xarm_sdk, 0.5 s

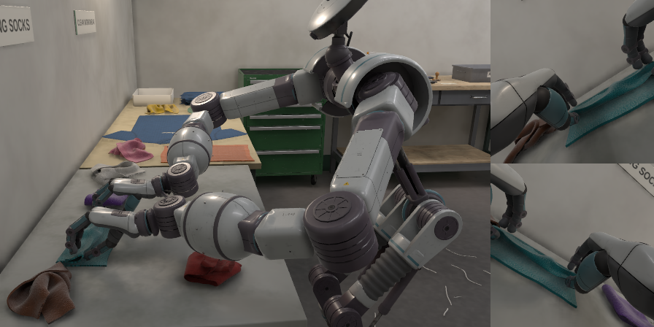R 839 52 836, 64 0 -77, 77 0 64, 17, tips 21 39 153, 30 76 154, 6 77 154. L 857 249 837, 63 -6 -77, -77 8 -64, 17, tips 21 -39 153, 30 -77 154, 6 -77 155. Base. Camera 586 1332 1394, -12 -95 -30, -99 12 1
right.set_servo_cartesian([838.9, 52.2, 836.4, 140.5, 0.1, 90.1])
right.set_gripper_position(120)
right.move_thumb(21.3, 39.4, 153.2)
right.move_index(29.8, 76.5, 154.3)
right.move_middle(5.7, 76.7, 154.3)
left.set_servo_cartesian([857.0, 249.5, 836.9, -140.5, 0.1, -95.7])
left.set_gripper_position(120)
left.move_thumb(21.4, -39.5, 153.0)
left.move_index(29.7, -76.5, 154.4)
left.move_middle(6.0, -76.7, 154.6)
base.move(0.0, 0.0, 0.0)

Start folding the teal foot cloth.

right.set_servo_cartesian([837.3, 52.2, 839.2, 143.2, 0.2, 90.2])
right.set_gripper_position(193)
right.move_thumb(21.2, 32.8, 153.3)
right.move_index(29.8, 83.0, 154.3)
right.move_middle(5.6, 82.7, 154.4)
left.set_servo_cartesian([855.8, 249.4, 839.4, -143.4, -0.2, -95.7])
left.set_gripper_position(198)
left.move_thumb(21.3, -32.9, 153.0)
left.move_index(29.7, -83.0, 154.4)
left.move_middle(6.0, -83.3, 154.7)
